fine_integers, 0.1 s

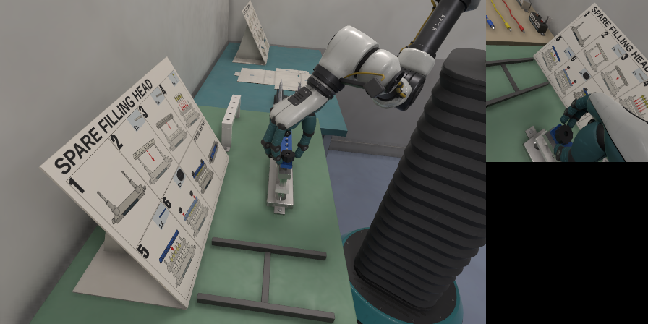R 561 -334 134, -1 1 -100, 84 -54 -1, 32, tips 14 23 125, 24 71 125, 7 71 125, -10 39 64, -21 39 57. Base. Camera 1023 -122 470, -66 -46 -59, -60 79 6
56097,-33364,13361,-27465,-15027,96,3250,1439,2306,12452,2355,7059,12542,655,7053,12525,-968,3941,6443,-2101,3874,5745,0,0,0

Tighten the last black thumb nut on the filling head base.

56111,-33388,13412,-23127,-21038,-40,3284,1405,2271,12453,2337,7043,12545,656,7045,12528,-972,3991,6497,-2108,3864,5916,-2,-3,-4
